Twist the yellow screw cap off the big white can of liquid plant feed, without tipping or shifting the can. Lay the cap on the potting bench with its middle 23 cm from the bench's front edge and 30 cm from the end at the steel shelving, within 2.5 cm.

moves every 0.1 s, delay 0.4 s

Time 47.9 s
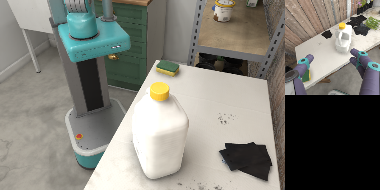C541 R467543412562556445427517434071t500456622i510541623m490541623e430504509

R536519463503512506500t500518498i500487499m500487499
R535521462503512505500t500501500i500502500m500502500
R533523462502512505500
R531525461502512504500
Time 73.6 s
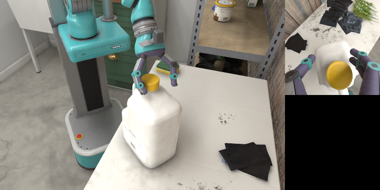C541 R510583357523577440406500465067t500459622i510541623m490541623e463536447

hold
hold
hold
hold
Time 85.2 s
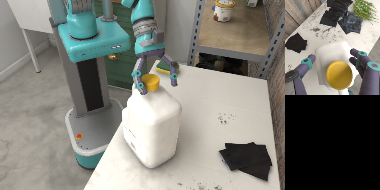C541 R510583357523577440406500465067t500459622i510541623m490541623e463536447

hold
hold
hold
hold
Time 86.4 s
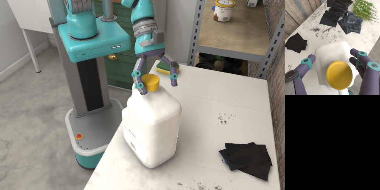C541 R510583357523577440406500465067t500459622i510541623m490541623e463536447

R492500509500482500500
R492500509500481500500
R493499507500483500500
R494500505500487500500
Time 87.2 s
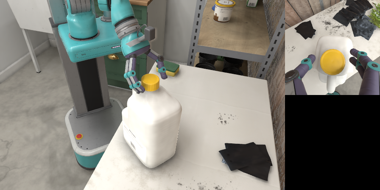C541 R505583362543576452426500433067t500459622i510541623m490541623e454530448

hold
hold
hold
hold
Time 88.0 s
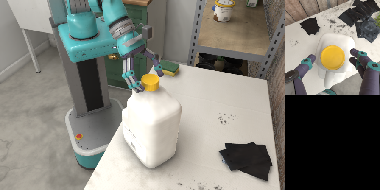C541 R504583363548577457433500426067t500459622i510541623m490541623e452530447

hold
hold
hold
hold
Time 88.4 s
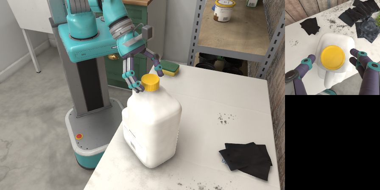C541 R504583363547577457433500426067t500459622i510541623m490541623e452530448

hold
hold
hold
hold
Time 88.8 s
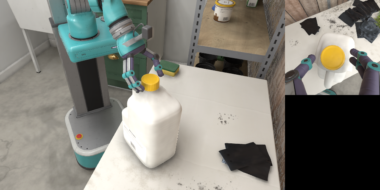C541 R504583363547577457433500426067t500459622i510541623m490541623e452530448

hold
hold
hold
hold
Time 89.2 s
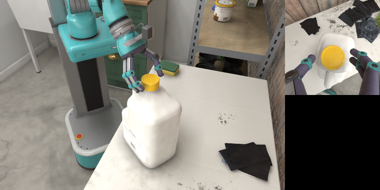C541 R504583363547577457433500426067t500459622i510541623m490541623e452530448

Rt500504501i500497500m500497500
Rt500505501i500495500m500495500
Rt500505500
Ri500495500m500495500
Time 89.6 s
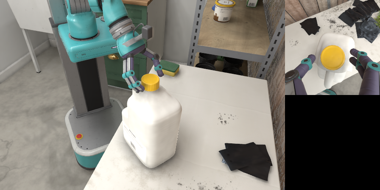C541 R504583363547577457433500426067t500459622i510541623m490541623e452530448

Ri500495500m500495500
Rt500503500i500495500m500495500
Rt500505500i500495500m500495500
Ri500495500m500495500
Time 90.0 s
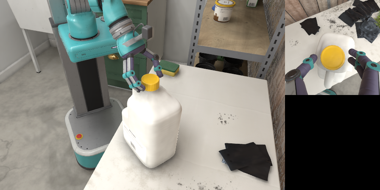C541 R504583363547577457433500426060t500463622i510537623m490537623e452530448

Rt500505500i500495500m500495500
Rt500505500i500495500m500495500
Rt500505500i500495500m500495500
Ri500497499m500497499
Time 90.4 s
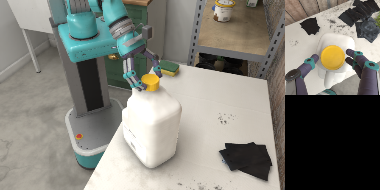C541 R504583363547577457433500426051t500466622i510532623m490532623e452530448

Rt500516496i500488497m500488497
Rt500527491i500479494m500479494
Rt500530488i500476493m500476493
R499498500t500531487i500475492m500475492
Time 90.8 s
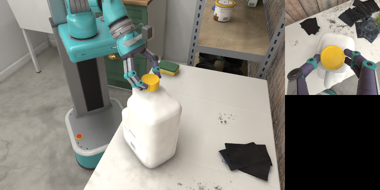C541 R504583363547577457433500426043t500470622i510528623m490528623e452530447

R498496501
R498494501m500475492
R498492501
R498492502
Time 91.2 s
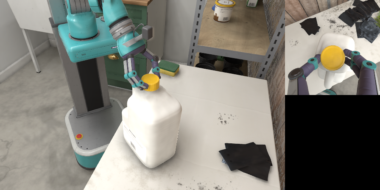C541 R505583363547577457432500426040t500473622i510527623m490527623e452530447

hold
hold
hold
hold
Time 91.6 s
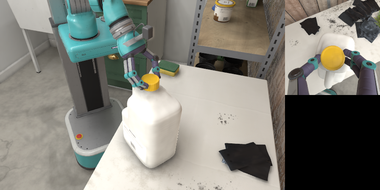C541 R505583363547577457432500426040t500473622i510527623m490527623e452530448

hold
hold
hold
hold
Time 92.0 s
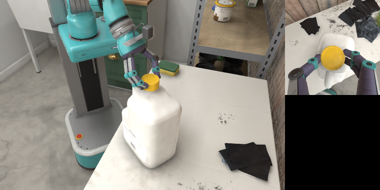C541 R504583363547577457432500426040t500473622i510527623m490527623e452530448

hold
hold
hold
hold
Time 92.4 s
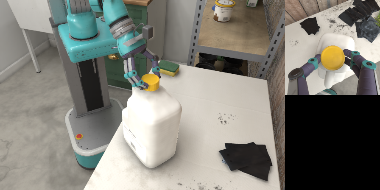C541 R504583363547577457432500426040t500473622i510527623m490527623e452530448

hold
hold
hold
hold
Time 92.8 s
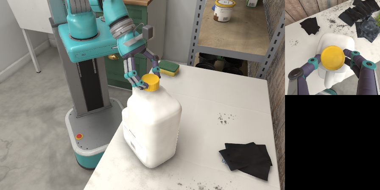C541 R504583363547577457432500426040t500473622i510527623m490527623e452530448

hold
hold
hold
hold
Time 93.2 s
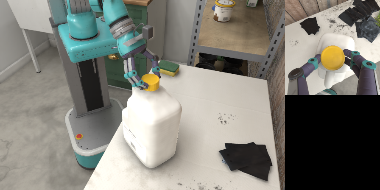C541 R504583363547577457432500426040t500473622i510527623m490527623e452530448

hold
hold
hold
hold
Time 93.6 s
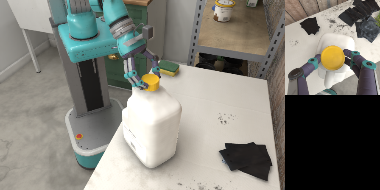C541 R504583363547577457432500426040t500473622i510527623m490527623e452530448

hold
hold
hold
hold
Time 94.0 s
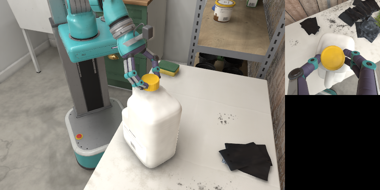C541 R504583363547577457432500426040t500473622i510527623m490527623e452530448

hold
hold
hold
hold
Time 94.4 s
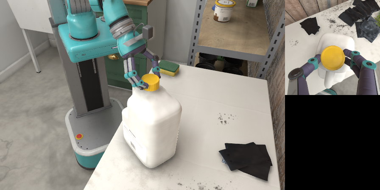C541 R504583363547577457432500426040t500473622i510527623m490527623e452530448

hold
hold
hold
hold
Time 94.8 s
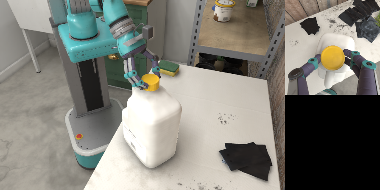C541 R504583363547577457432500426040t500473622i510527623m490527623e452530448

hold
hold
hold
hold
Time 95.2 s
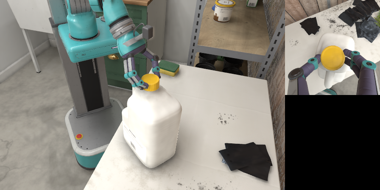C541 R504583363547577457432500426040t500473622i510527623m490527623e452530448

hold
hold
hold
hold
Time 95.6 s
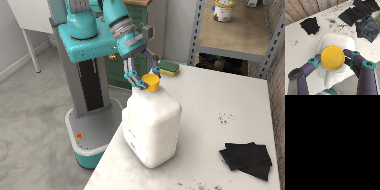C541 R504583363547577457432500426040t500473622i510527623m490527623e452530448

hold
hold
hold
hold
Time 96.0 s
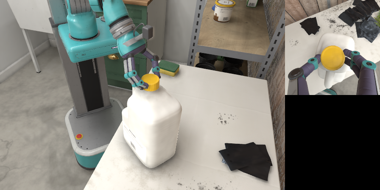C541 R504583363547577457432500426040t500473622i510527623m490527623e452530448

hold
hold
hold
hold
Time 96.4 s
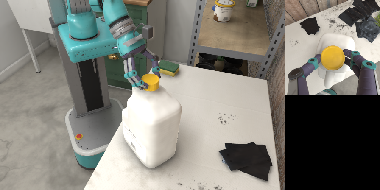C541 R504583363547577457432500426040t500473622i510527623m490527623e452530448

hold
hold
hold
hold
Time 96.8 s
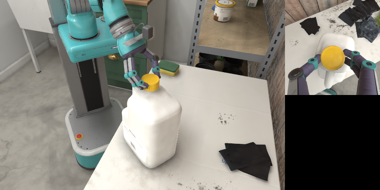C541 R504583363547577457432500426040t500473622i510527623m490527623e452530448

hold
hold
hold
hold
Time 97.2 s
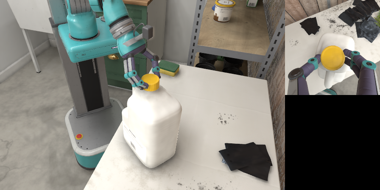C541 R504583363547577457432500426040t500473622i510527623m490527623e452530448

hold
hold
hold
hold
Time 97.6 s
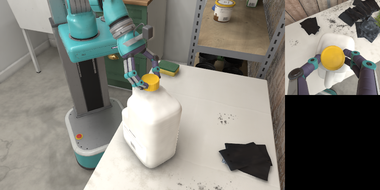C541 R504583363547577457432500426040t500473622i510527623m490527623e452530448

hold
hold
hold
hold
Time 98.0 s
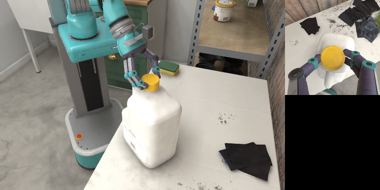C541 R504583363547577457432500426040t500473622i510527623m490527623e452530448

hold
hold
hold
hold
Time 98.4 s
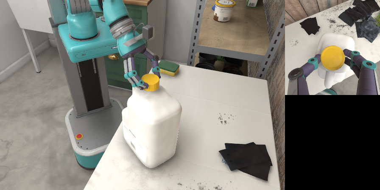C541 R504583363547577457432500426040t500473622i510527623m490527623e452530448

hold
hold
hold
hold
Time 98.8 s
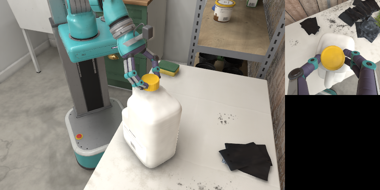C541 R504583363547577457432500426040t500473622i510527623m490527623e452530448

hold
hold
hold
hold
